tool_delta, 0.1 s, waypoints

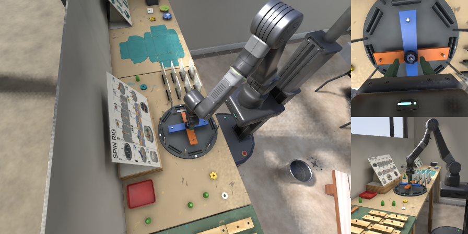R 93 819 405, 0 100 0, -24 0 97, 57. Base. Camera 917, 2 88 47, 100 -2 0

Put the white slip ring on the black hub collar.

R487431461500500500493 B500499500
